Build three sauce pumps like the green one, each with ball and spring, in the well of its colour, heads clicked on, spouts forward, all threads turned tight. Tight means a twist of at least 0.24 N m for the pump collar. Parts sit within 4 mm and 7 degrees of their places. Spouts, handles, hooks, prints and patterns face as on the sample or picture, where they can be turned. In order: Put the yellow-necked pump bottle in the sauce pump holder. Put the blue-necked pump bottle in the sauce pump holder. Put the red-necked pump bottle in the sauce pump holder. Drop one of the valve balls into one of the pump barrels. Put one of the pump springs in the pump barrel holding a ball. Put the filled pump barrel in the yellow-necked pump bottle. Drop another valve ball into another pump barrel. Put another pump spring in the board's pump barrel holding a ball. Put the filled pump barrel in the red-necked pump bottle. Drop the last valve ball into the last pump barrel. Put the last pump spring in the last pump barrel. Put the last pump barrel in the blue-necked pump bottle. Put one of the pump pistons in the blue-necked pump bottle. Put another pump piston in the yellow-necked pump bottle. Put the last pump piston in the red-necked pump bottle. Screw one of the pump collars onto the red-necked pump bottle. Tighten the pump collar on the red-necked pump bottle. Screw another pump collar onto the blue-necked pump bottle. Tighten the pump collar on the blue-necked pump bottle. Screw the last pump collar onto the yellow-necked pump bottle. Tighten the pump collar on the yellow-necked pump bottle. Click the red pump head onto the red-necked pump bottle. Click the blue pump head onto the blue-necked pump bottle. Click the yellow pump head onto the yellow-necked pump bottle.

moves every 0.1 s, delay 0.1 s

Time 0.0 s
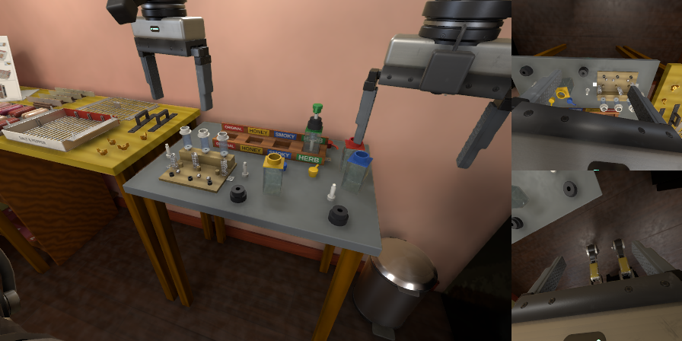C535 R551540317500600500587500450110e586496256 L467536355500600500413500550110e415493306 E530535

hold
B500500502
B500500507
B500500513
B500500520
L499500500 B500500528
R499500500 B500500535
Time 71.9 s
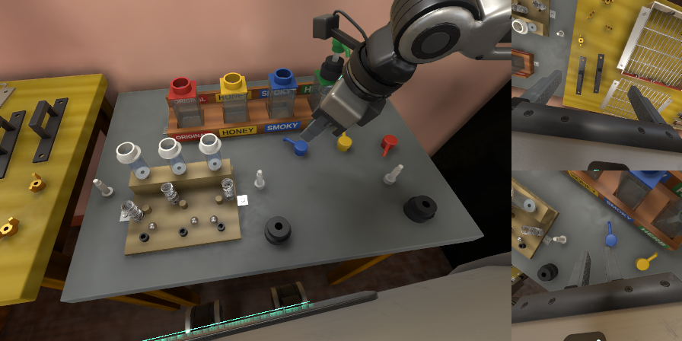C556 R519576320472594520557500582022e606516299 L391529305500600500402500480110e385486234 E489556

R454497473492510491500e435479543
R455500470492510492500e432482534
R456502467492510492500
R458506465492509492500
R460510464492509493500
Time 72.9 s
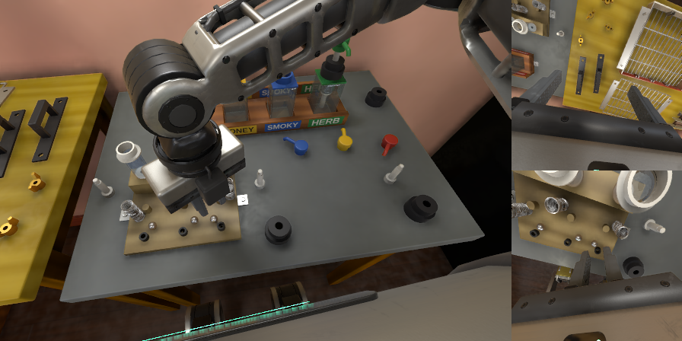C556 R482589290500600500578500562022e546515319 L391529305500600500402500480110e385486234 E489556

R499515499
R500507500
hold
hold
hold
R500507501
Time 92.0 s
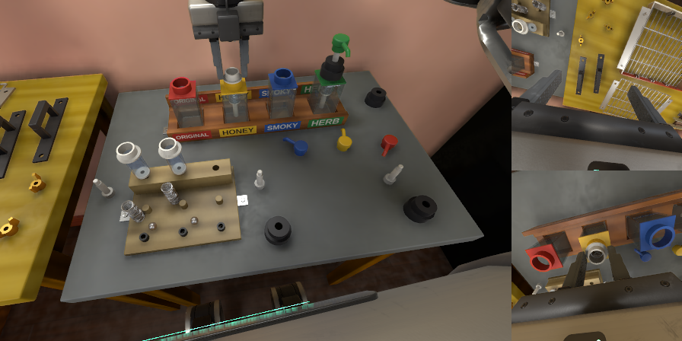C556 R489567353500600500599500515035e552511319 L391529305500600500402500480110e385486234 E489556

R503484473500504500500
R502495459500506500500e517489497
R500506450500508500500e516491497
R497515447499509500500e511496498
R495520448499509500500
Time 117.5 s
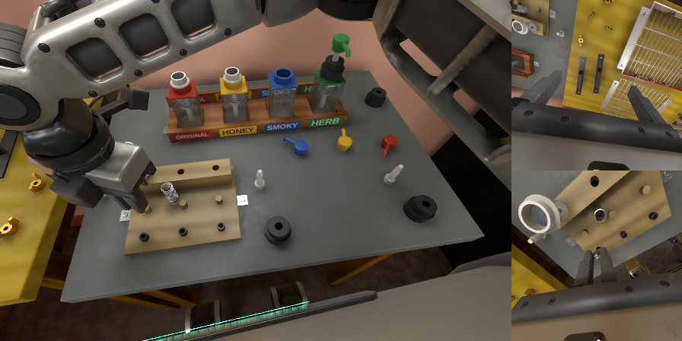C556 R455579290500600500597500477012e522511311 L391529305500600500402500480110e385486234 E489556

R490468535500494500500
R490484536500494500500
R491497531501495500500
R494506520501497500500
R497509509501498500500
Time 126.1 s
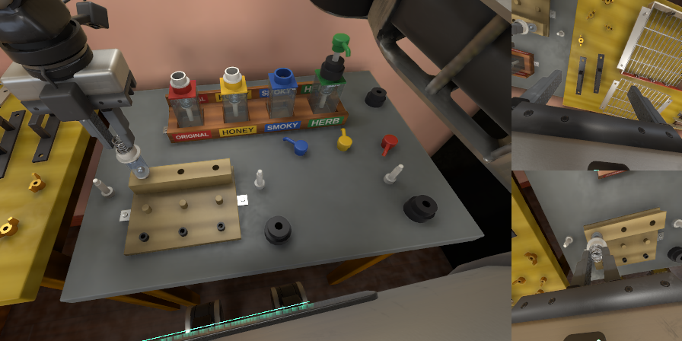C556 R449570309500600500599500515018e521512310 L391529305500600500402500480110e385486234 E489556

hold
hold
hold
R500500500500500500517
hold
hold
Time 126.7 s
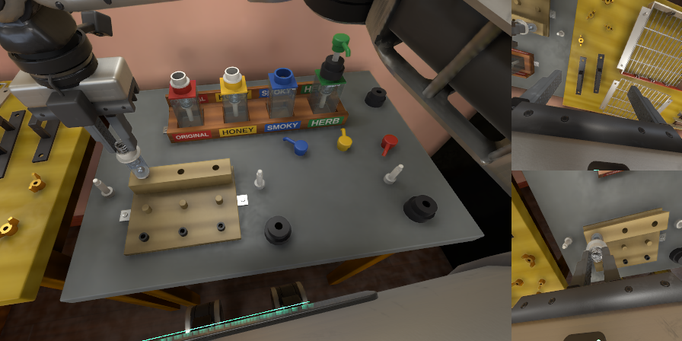C556 R449571309500600500599500515035e521513311 L391529305500600500402500480110e385486234 E489556

hold
hold
hold
R500504500
R500507500
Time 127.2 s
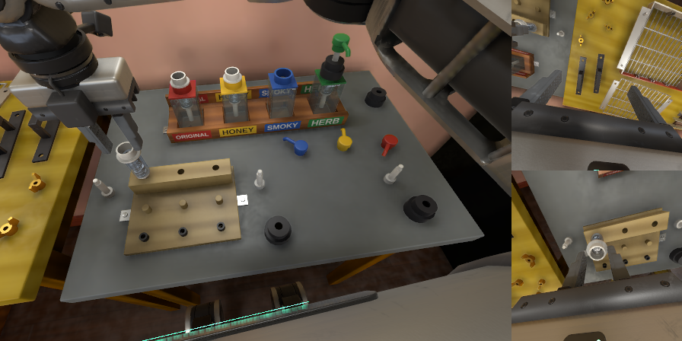C556 R449572309500600500599500515035e521513311 L391529305500600500402500480110e385486234 E489556

R500508500
R500506500
hold
hold
hold
R500500500500500500487
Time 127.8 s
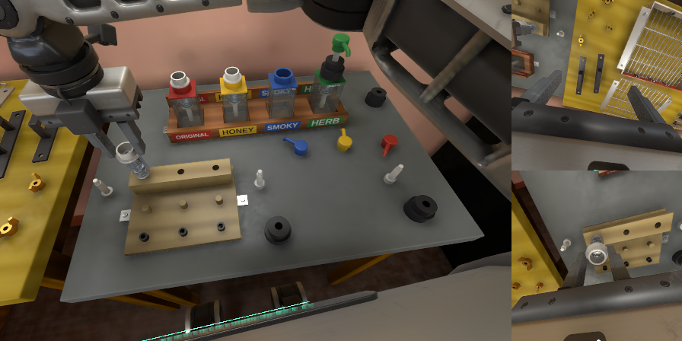C556 R449574309500600500599500515035e521515311 L391529305500600500402500480110e385486234 E489556

hold
hold
hold
R501500501500500500494
hold
R500500500
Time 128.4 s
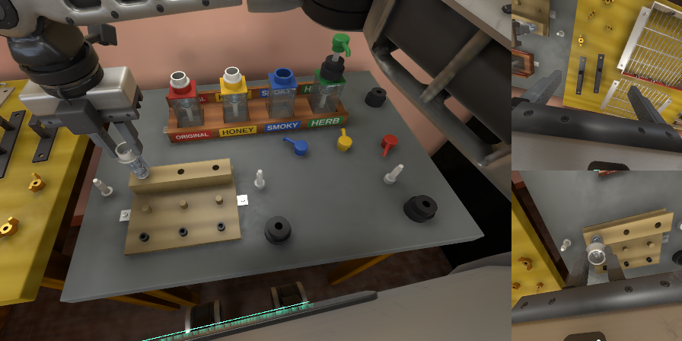C556 R449574309500600500599500515026e521515311 L391529305500600500402500480110e385486234 E489556

hold
hold
R500488500e500490498
R501476500
R505467501
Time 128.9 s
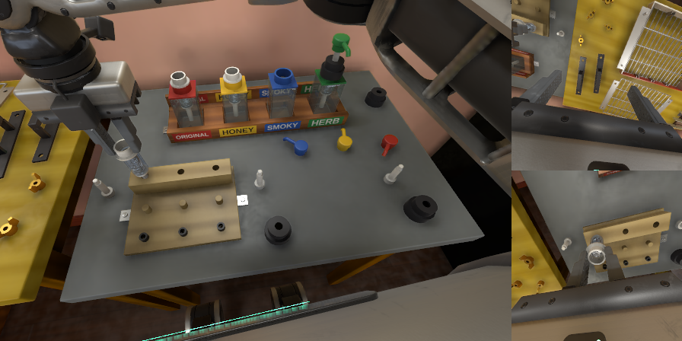C556 R449571309500600500599500515026e521513311 L391529305500600500402500480110e385486234 E489556

R511465503
R526466509
R537470512
R545475517e544486510
R547479520e545488508
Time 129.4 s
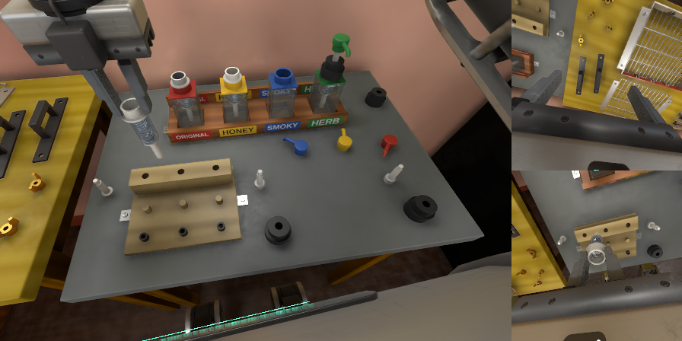C556 R461554313500600500599500515026e531505313 L391529305500600500402500480110e385486234 E489556

R547481522e545493506
R546483525e543495503
R545485528
R544486530
R542487533
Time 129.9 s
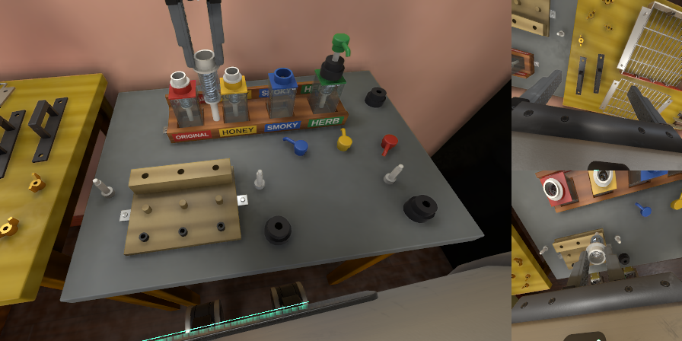C556 R488544328500600499599500515026e559501316 L391529305500600500402500480110e385486234 E489556

R541489536
R539491539
R537494540
R533498540e512501498
R529503538
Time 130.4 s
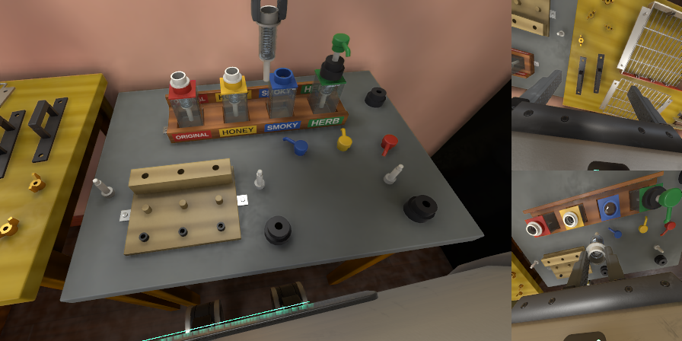C556 R507540346500600499599501515026e569503315 L391529305500600500402500480110e385486234 E489556

R520512529
R512522518
R505528509
R501529502
R499523500
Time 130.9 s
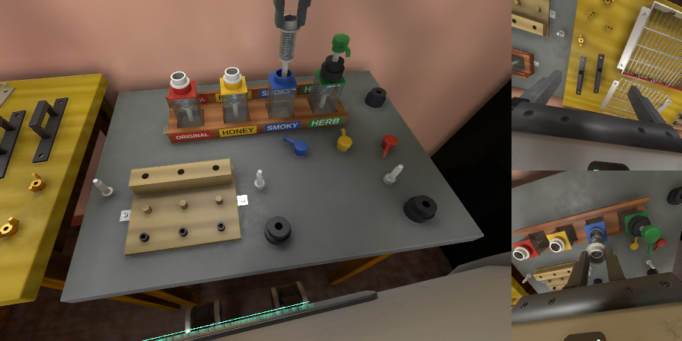C556 R515551358500600500599500515026e572509316 L391529305500600500402500480110e385486234 E489556

R499515499
R500507499
hold
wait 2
R500500500
R499503501
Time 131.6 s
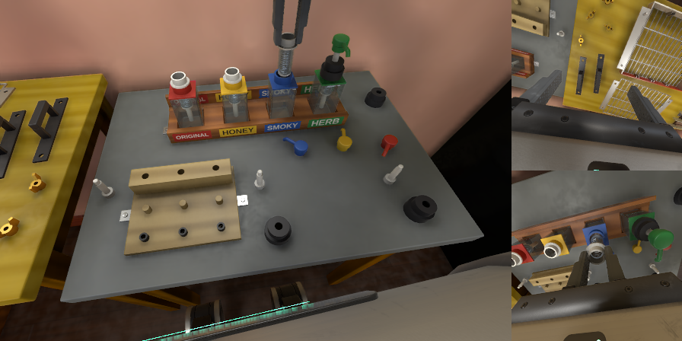C556 R515555357500600500599500515026e573511316 L391529305500600500402500480110e385486234 E489556

R499505501
R500505500
R500505500
R500506500
R500506500
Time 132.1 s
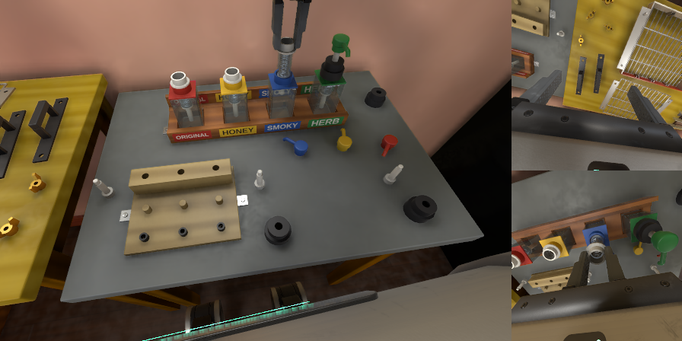C556 R515558358500600500599500515026e573512317 L391529305500600500402500480110e385486234 E489556

R501505500
R501505500
R500505500
R500504500
hold
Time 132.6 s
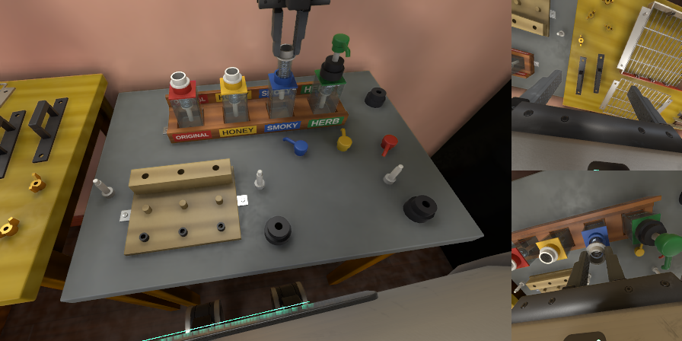C556 R515561357500600500599500515026e574513317 L391529305500600500402500480110e385486234 E489556

hold
hold
R499507500e499498500
R499514500e499502501
R500517500
R501517500
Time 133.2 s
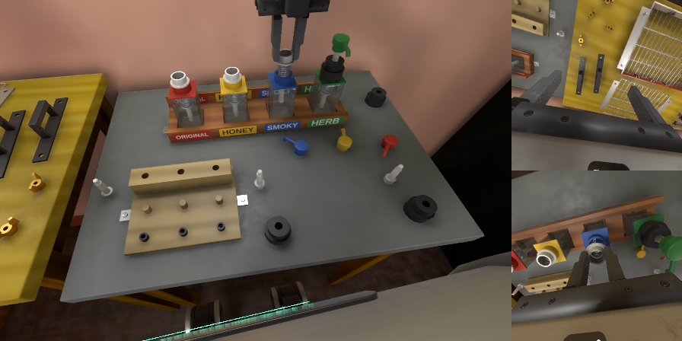C556 R514565358500600499599500515026e574515317 L391529305500600500402500480110e385486234 E489556

R501513500
R500508500
R500504500
hold
R500500500
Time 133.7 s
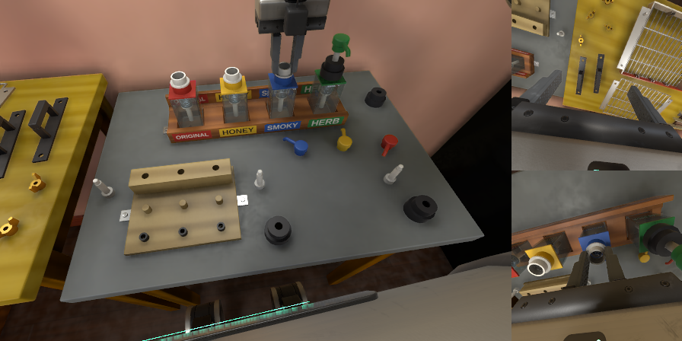C556 R515570358500600500599500515026e574517317 L391529305500600500402500480110e385486234 E489556

hold
R500500500500500500510
R500500500500500500509
hold
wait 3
R500489499
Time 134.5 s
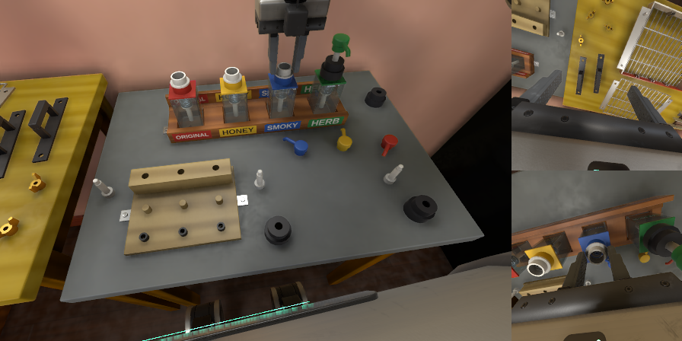C556 R515570358500600500599500515035e574517317 L391529305500600500402500480110e385486234 E489556

R501478497
R507476487
R515482476
R524493466
R530503459e542500481
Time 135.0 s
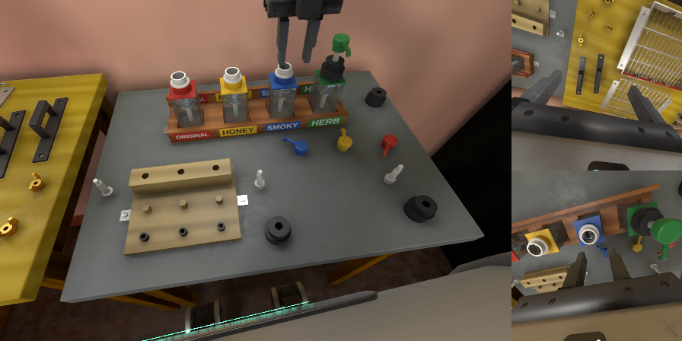C556 R521561348500600500599500515035e584513313 L391529305500600500402500480110e385486234 E489556

R534511457e544503477
R536516459
R538519463
R540522466
R541523469
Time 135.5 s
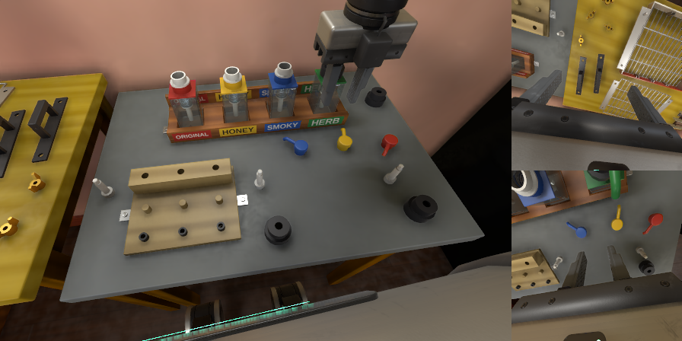C556 R540569328500600500599500515035e607518299 L391529305500600500402500480110e385486234 E489556

R542524472
R543524475
R543524478
R538522483
R531519488
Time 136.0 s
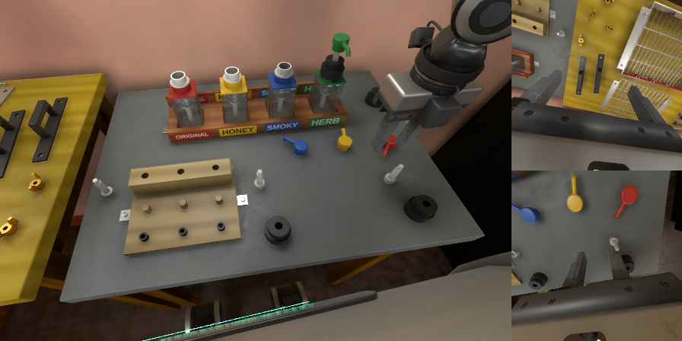C556 R562582315499600500599501515035e623526276 L391529305500600500402500480110e385486234 E489556

R520514492
R511509496
R505504498
hold
R500500500
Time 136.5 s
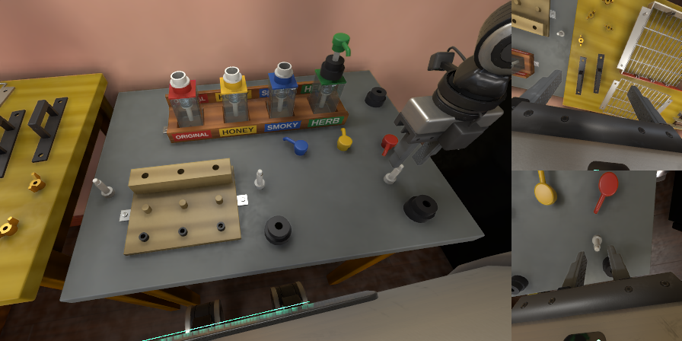C556 R569586313500600500599500515035e626527269 L391529305500600500402500480110e385486234 E489556

hold
R500501501500500500484
R500508501
R501515501
R501519501
R500519500
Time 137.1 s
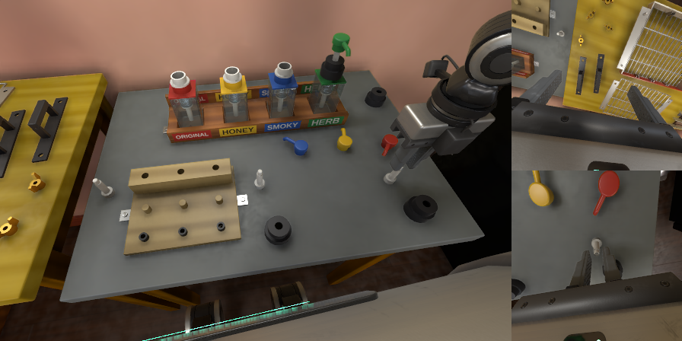C556 R569590313500600499599500515019e626527269 L391529305500600500402500480110e385486234 E489556

R500515500
R500509500
R500504500
hold
hold
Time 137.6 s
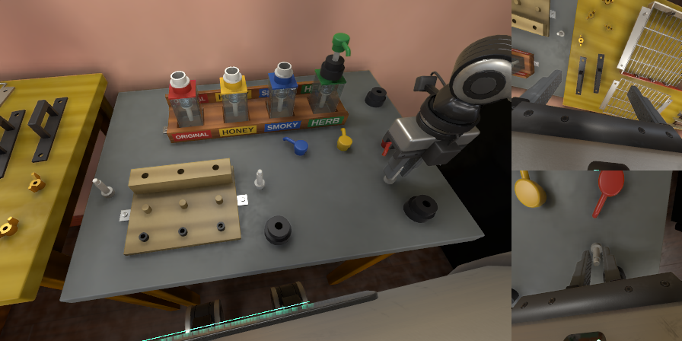C556 R569596313500600500599500515019e625528270 L391529305500600500402500480110e385486234 E489556

R500500500501500500488
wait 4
R500500500500500500497
hold
hold
R499490501
R498479502
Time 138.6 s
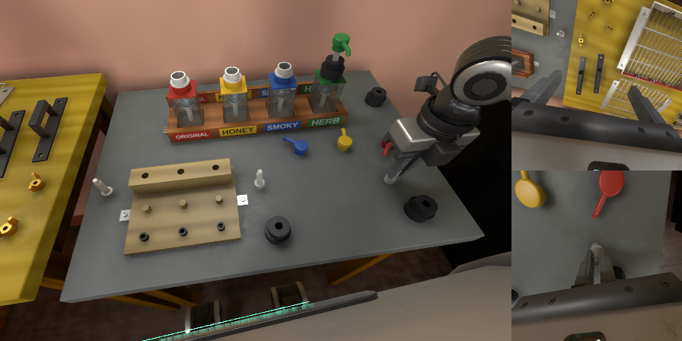C556 R569596313500600500599500515010e625528270 L391529305500600500402500480110e385486234 E489556

R493467506
R486460511
R479459517e487488529
R474462522e483484535
R470467525
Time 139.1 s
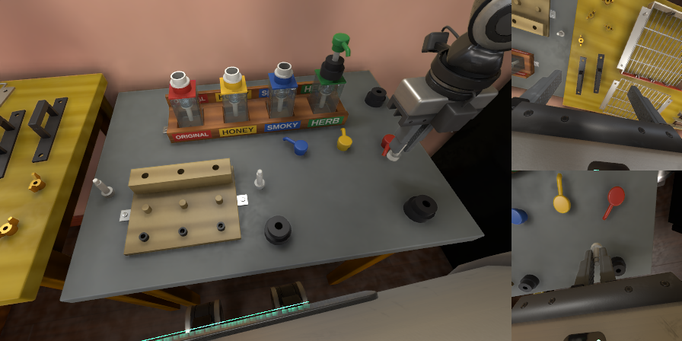C556 R562577319500600501599500515010e621524281 L391529305500600500402500480110e385486234 E489556

R468471526
R466474528
R465476530
R464479530
R463482531500500500500e463485530
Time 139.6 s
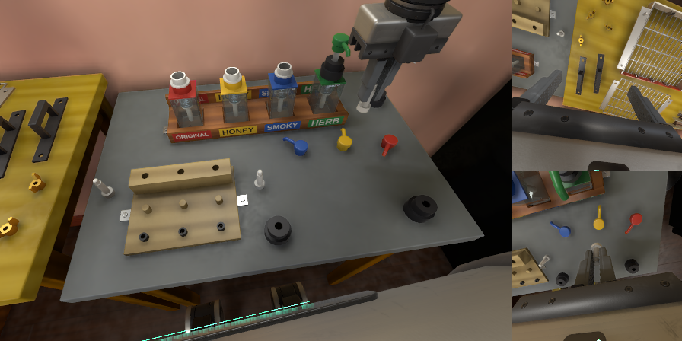C556 R546563332500600500599500515010e608517297 L391529305500600500402500480110e385486234 E489556

R463485531
R462488532
R462492531
R464496530
R470502526
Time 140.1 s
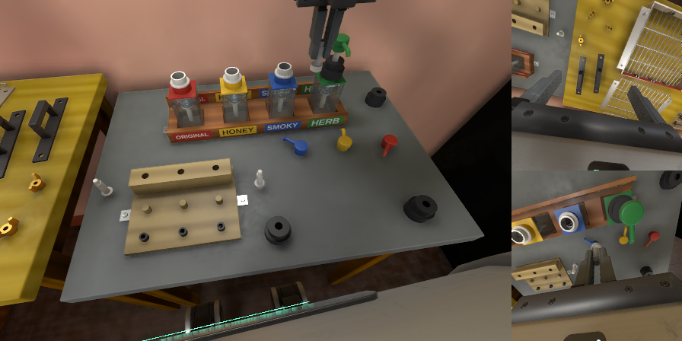C556 R524555350500600499599500515010e582511314 L391529305500600500402500480110e385486234 E489556

R477507520
R487510512
R494509506
R498506502
hold
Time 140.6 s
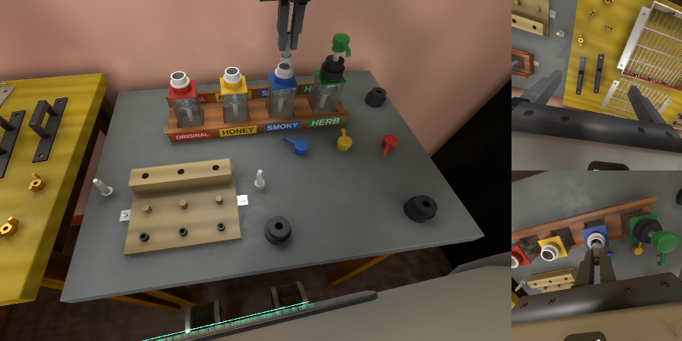C556 R515558357500600500599500515010e573512317 L391529305500600500402500480110e385486234 E489556

hold
R501500500
hold
hold
R500504500
